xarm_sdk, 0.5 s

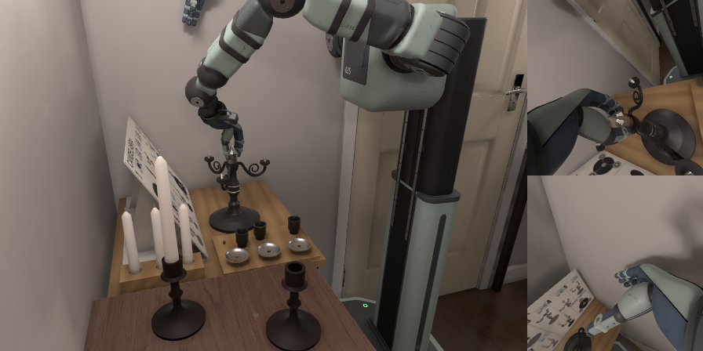R 517 -205 539, 32 33 -89, 20 -94 -28, 81, tips 13 -10 103, 18 89 104, 3 90 105, -11 90 102. L 433 -42 198, 0 0 -100, 62 78 0, 23, tips 13 -21 104, 21 -57 106, 5 -58 105, -8 -36 47. Base. Camera 515 883 515, -16 -91 -38, -98 18 -1
right.set_servo_cartesian([516.7, -205.4, 539.1, -162.3, -21.3, 5.3])
right.set_gripper_position(850)
right.move_thumb(12.5, -10.4, 103.3)
right.move_index(17.8, 89.0, 104.3)
right.move_middle(3.3, 89.6, 105.3)
right.move_ring(-10.6, 89.9, 102.2)
left.set_servo_cartesian([432.9, -41.9, 198.5, -179.8, -0.1, 141.4])
left.set_gripper_position(246)
left.move_thumb(12.5, -21.3, 104.2)
left.move_index(20.5, -56.6, 105.6)
left.move_middle(4.9, -57.8, 105.0)
left.move_ring(-8.3, -35.6, 47.1)
base.move(0.0, 0.0, 0.0)

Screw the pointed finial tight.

right.set_servo_cartesian([516.9, -205.7, 538.9, -162.2, -21.3, 5.3])
left.set_servo_cartesian([432.9, -42.5, 198.1, -179.9, -0.2, 179.6])
left.set_gripper_position(298)
left.move_thumb(12.7, -18.7, 104.0)
left.move_index(20.5, -59.6, 105.7)
left.move_middle(4.9, -61.1, 105.2)
left.move_ring(-8.3, -34.5, 48.2)
base.move(0.1, -0.1, 0.0)
